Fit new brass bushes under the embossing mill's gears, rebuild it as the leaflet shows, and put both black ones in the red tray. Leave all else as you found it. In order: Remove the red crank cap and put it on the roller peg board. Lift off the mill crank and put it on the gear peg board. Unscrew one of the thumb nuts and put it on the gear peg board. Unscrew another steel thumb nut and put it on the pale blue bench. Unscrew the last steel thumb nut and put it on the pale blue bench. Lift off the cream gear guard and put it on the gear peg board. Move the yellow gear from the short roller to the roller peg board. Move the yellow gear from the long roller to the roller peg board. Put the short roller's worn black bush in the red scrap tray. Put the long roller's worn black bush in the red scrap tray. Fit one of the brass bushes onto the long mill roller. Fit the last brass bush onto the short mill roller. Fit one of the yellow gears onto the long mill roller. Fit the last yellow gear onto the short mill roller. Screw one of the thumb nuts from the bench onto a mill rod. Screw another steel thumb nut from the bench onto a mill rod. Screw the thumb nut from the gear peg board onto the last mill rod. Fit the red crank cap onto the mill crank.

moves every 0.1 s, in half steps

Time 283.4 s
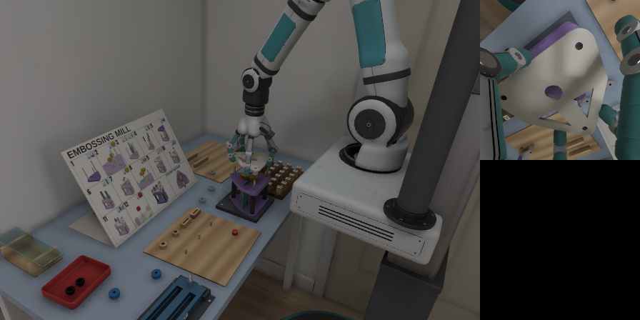C528 R513628495501600500412501547101t500440647i589471645m533547647r466547647l410470645e559484455

hold
R502500500
R502506500
R502508500
R502510501
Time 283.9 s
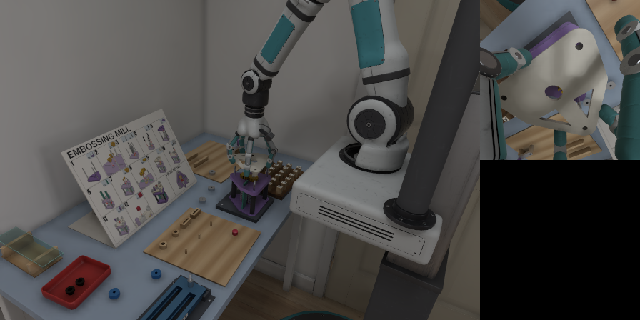C528 R513630495501600499412501547101t500440647i589471645m533547647r466547647l410470645e558485455

R502510501t500513499m489490498r510491498
R502508501
R502508500
R502508500
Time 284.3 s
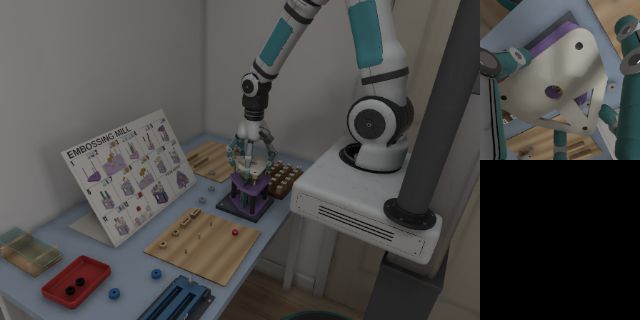C528 R513632495501600499412501547101t500440647i589471645m533547647r466547647l410470645e556486457

R502508500
R502508501
R502508500
R502506500
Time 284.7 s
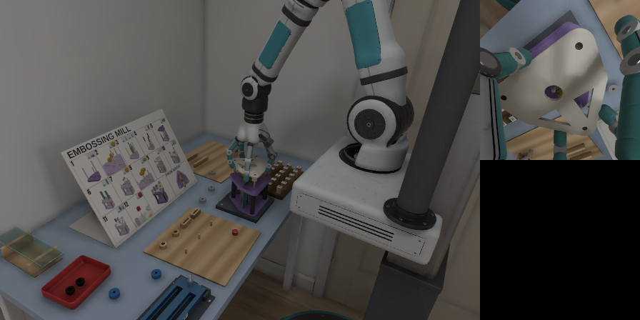C528 R513634495501600499412501547101t500440647i589471645m533547647r466547647l410470645e555487458

R502504500
R502502501
R504504499
R504506499
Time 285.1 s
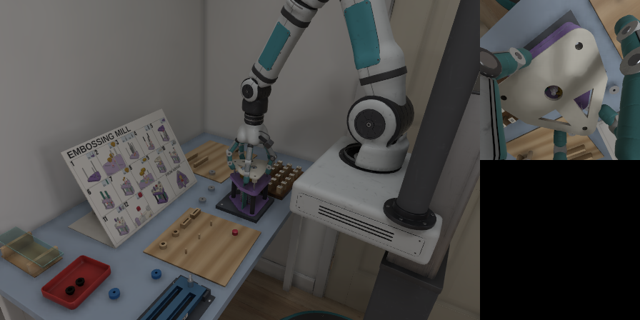C528 R513635495501600499412501547101t500440647i589471645m533547647r466547647l410470645e554487459

R502508500
R502508501
R502508500
R502508500
